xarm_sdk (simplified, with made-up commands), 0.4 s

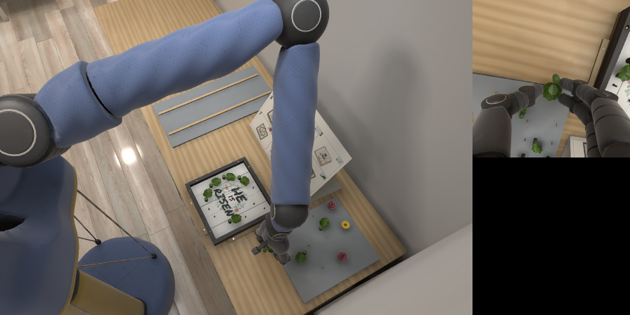R -56 -743 73, 2 0 -100, 88 48 2, 27, tips 0 -26 177, 15 23 178, -15 24 178. Base. Camera -342 -615 1187, 50 -3 -87, -9 -100 -2
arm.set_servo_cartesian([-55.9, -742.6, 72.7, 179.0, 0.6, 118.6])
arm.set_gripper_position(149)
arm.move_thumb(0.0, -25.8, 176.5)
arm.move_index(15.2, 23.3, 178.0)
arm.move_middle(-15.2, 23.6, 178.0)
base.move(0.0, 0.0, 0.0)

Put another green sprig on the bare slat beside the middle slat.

arm.set_servo_cartesian([19.2, -650.6, 72.7, 178.4, 0.4, 98.1])
arm.set_gripper_position(66)
arm.move_thumb(0.0, -19.7, 174.9)
arm.move_index(15.2, 19.5, 177.1)
arm.move_middle(-15.2, 18.7, 176.5)
